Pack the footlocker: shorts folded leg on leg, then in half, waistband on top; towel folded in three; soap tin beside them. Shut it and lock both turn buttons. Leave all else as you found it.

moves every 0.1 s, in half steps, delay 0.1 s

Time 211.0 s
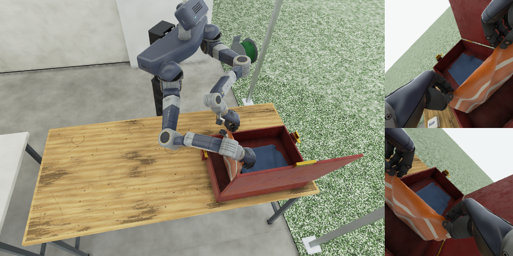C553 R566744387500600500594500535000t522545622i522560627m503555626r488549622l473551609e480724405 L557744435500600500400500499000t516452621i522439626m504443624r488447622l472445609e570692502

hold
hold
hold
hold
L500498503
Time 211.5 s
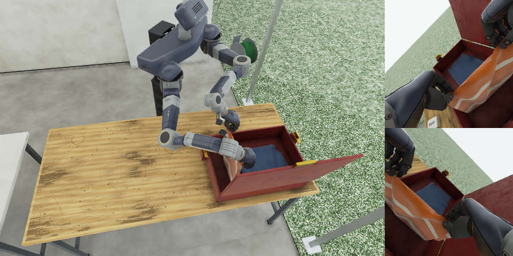C553 R566744387500600500594500535000t522545622i522560627m503555626r488549622l473551609e480724405 L557744435500600500400500499000t516452621i522439626m504443624r488447622l472445609e570692502

hold
hold
hold
hold
hold
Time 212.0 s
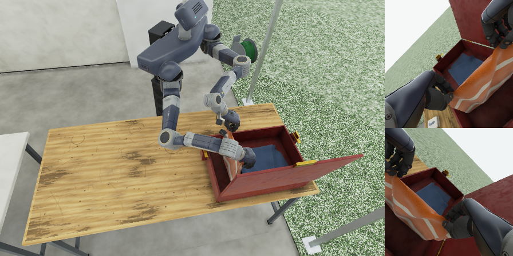C553 R566744387500600500594500535000t522545622i522560627m503555626r488549622l473551609e480724405 L557744435500600500400500499000t516452621i522439626m504443624r488447622l472445609e570692502

hold
hold
hold
R488508502 L488508502
R479518500498500501500 L480518501500500503500e488504492
R474524501498500504500 L476522499
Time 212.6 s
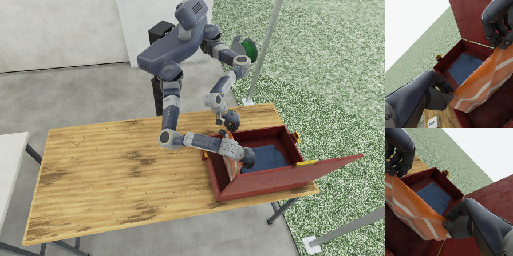C553 R565745386500600500594500535000t522545622i522560627m503555626r488549622l473551609e479725405 L556745435500600500400500499000t516452621i522439626m504443624r488447622l472445609e569692502

R474524501 L476522499500500503500
R476524499500500503500 L474526501
R477524501498500504500e483508504 L477526501500500503500
R477524501e483508504 L477526501498500504500
R477526501498500504500e484510506 L476526499498500504500
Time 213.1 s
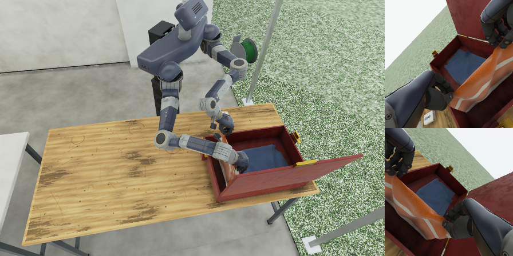C553 R559752386497600499594503535000t522545622i522560627m503555626r488549622l473551609e474729407 L550752434497600500400497499000t516452621i522439626m504443624r488447622l472445609e566696500

R476528499498500504500 L476526499501500504500
R476526499498498504500 L477526501500500506500
R477528501498500504500 L477530501500500506500
R480532501497500505500 L480532501500500506500
R483534501498500507500 L483534501500500506500
